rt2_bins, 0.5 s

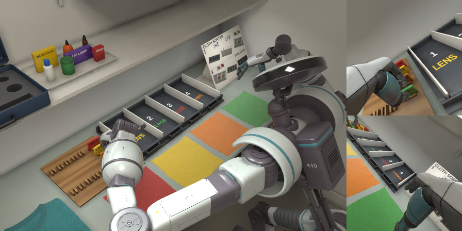R 522 -446 175, 0 -1 -100, 92 39 0, 119, tips 21 -14 152, 30 130 154, 6 130 155. L 692 390 72, 1 0 -100, -100 -4 -1, 14, tips 21 -41 153, 30 -75 155, 6 -75 154. Base. Camera -192 963 1131, 53 -57 -63, -72 -69 2

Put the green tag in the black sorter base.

0 128 128 128 128 128 128 0 128 128 128 128 128 128 128 128 128 128 128 120 128 128 128 226 128 128 128 128 128 128 128 128 128 128 128 128
